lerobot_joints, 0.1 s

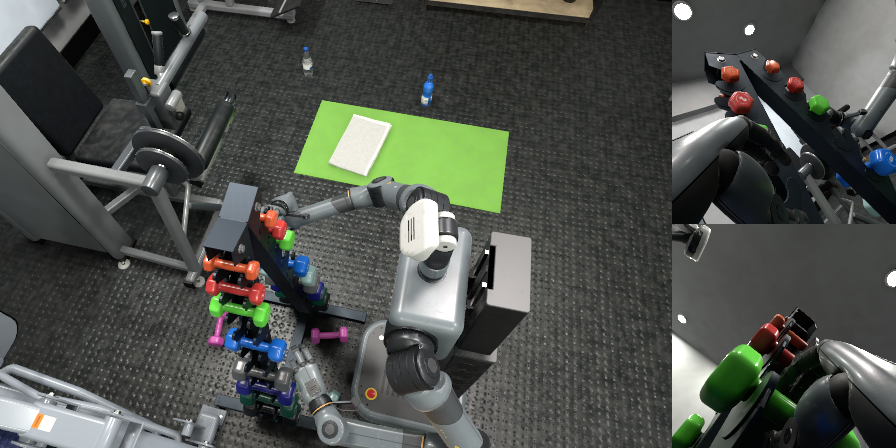R joints 26 40 -41 69 4 85 63, 541 -136 974, 2 100 2, 1 -2 100, 44, tips 17 17 124, 26 77 124, 6 77 125, -15 78 121. L joints -44 26 3 123 -57 50 76, 352 185 876, 53 -57 -62, -40 48 -78, 50, tips 17 -14 124, 27 -80 124, 6 -80 125, -13 -40 66. Torso joints 601. Base. Camera 129 503 2234, 15 -49 -86, -97 -22 -4
{"right_j1.pos": 26.2, "right_j2.pos": 40.5, "right_j3.pos": -40.7, "right_j4.pos": 68.7, "right_j5.pos": 3.9, "right_j6.pos": 85.0, "right_j7.pos": 62.7, "right_grip.pos": 46, "right_thumb_x.pos": 16.8, "right_thumb_y.pos": 16.7, "right_thumb_z.pos": 123.5, "right_index_x.pos": 26.3, "right_index_y.pos": 77.1, "right_index_z.pos": 124.4, "right_middle_x.pos": 5.6, "right_middle_y.pos": 77.2, "right_middle_z.pos": 124.6, "right_ring_x.pos": -15.3, "right_ring_y.pos": 77.8, "right_ring_z.pos": 121.3, "left_j1.pos": -44.0, "left_j2.pos": 25.6, "left_j3.pos": 2.9, "left_j4.pos": 123.4, "left_j5.pos": -57.1, "left_j6.pos": 49.5, "left_j7.pos": 75.9, "left_grip.pos": 52, "left_thumb_x.pos": 16.7, "left_thumb_y.pos": -13.5, "left_thumb_z.pos": 123.8, "left_index_x.pos": 26.6, "left_index_y.pos": -79.8, "left_index_z.pos": 124.4, "left_middle_x.pos": 5.6, "left_middle_y.pos": -80.0, "left_middle_z.pos": 125.0, "left_ring_x.pos": -13.1, "left_ring_y.pos": -40.1, "left_ring_z.pos": 66.4, "t1.pos": 600.6, "forward.pos": 0.0, "left.pos": 0.0, "turn_left.pos": 0.0}

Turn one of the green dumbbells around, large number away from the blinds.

{"right_j1.pos": 26.1, "right_j2.pos": 40.5, "right_j3.pos": -40.6, "right_j4.pos": 68.8, "right_j5.pos": 3.9, "right_j6.pos": 85.0, "right_j7.pos": 62.7, "right_grip.pos": 42, "right_thumb_x.pos": 16.8, "right_thumb_y.pos": 19.7, "right_thumb_z.pos": 123.5, "right_index_x.pos": 26.3, "right_index_y.pos": 75.1, "right_index_z.pos": 124.4, "right_middle_x.pos": 5.6, "right_middle_y.pos": 74.2, "right_middle_z.pos": 124.6, "right_ring_x.pos": -15.3, "right_ring_y.pos": 74.8, "right_ring_z.pos": 121.3, "left_j1.pos": -44.0, "left_j2.pos": 25.6, "left_j3.pos": 2.9, "left_j4.pos": 123.5, "left_j5.pos": -57.1, "left_j6.pos": 49.5, "left_j7.pos": 75.9, "left_grip.pos": 52, "left_thumb_x.pos": 16.7, "left_thumb_y.pos": -14.2, "left_thumb_z.pos": 123.2, "left_index_x.pos": 26.1, "left_index_y.pos": -79.9, "left_index_z.pos": 124.4, "left_middle_x.pos": 5.6, "left_middle_y.pos": -80.1, "left_middle_z.pos": 125.0, "left_ring_x.pos": -13.2, "left_ring_y.pos": -40.1, "left_ring_z.pos": 66.5, "t1.pos": 600.6, "forward.pos": 0.0, "left.pos": 0.0, "turn_left.pos": 0.0}
